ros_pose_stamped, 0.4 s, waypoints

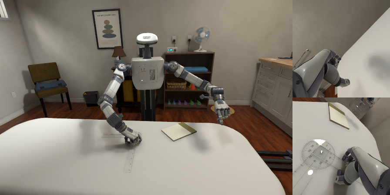R 610 -143 -3, 0 0 -100, 12 99 0, 21, tips 17 21 106, 17 71 107, 6 44 66, -10 41 59, -21 40 53. L 649 401 151, 44 0 -90, -85 32 -42, 51, tips 15 -2 124, 15 -92 125, 6 -43 74, -10 -41 66, -21 -39 59. Base. Camera 1426 -85 649, -93 4 -37, 6 100 -4
right_pose: {position: {x: 0.6095, y: -0.1431, z: -0.0032}, orientation: {x: -0.062, y: -0.998, z: -0.002, w: 0.001}}
right_gripper: {position: 0.0208}
right_thumb: {thumb_x: 0.0166, thumb_y: 0.0215, thumb_z: 0.1063}
right_index: {index_x: 0.0171, index_y: 0.0708, index_z: 0.1075}
right_middle: {middle_x: 0.0062, middle_y: 0.0438, middle_z: 0.0660}
right_ring: {ring_x: -0.0095, ring_y: 0.0406, ring_z: 0.0590}
right_little: {little_x: -0.0215, little_y: 0.0404, little_z: 0.0532}
left_pose: {position: {x: 0.6492, y: 0.4007, z: 0.1512}, orientation: {x: -0.570, y: 0.790, z: -0.131, w: 0.184}}
left_gripper: {position: 0.0505}
left_thumb: {thumb_x: 0.0149, thumb_y: -0.0020, thumb_z: 0.1243}
left_index: {index_x: 0.0153, index_y: -0.0916, index_z: 0.1255}
left_middle: {middle_x: 0.0060, middle_y: -0.0435, middle_z: 0.0741}
left_ring: {ring_x: -0.0096, ring_y: -0.0405, ring_z: 0.0660}
left_little: {little_x: -0.0210, little_y: -0.0395, little_z: 0.0591}
base: {forward: 0.0000, left: 0.0000, turn_left: 0.000}

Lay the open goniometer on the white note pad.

right_pose: {position: {x: 0.6091, y: -0.1430, z: 0.0191}, orientation: {x: -0.062, y: -0.998, z: -0.001, w: 0.001}}
right_gripper: {position: 0.0059}
right_thumb: {thumb_x: 0.0163, thumb_y: 0.0243, thumb_z: 0.1053}
right_index: {index_x: 0.0173, index_y: 0.0657, index_z: 0.1063}
right_middle: {middle_x: 0.0062, middle_y: 0.0438, middle_z: 0.0658}
right_ring: {ring_x: -0.0105, ring_y: 0.0415, ring_z: 0.0582}
right_little: {little_x: -0.0212, little_y: 0.0399, little_z: 0.0538}
left_pose: {position: {x: 0.6496, y: 0.4006, z: 0.1509}, orientation: {x: -0.570, y: 0.790, z: -0.131, w: 0.184}}
left_gripper: {position: 0.0509}
left_index: {index_x: 0.0154, index_y: -0.0915, index_z: 0.1255}
left_ring: {ring_x: -0.0096, ring_y: -0.0406, ring_z: 0.0662}
left_little: {little_x: -0.0207, little_y: -0.0395, little_z: 0.0591}
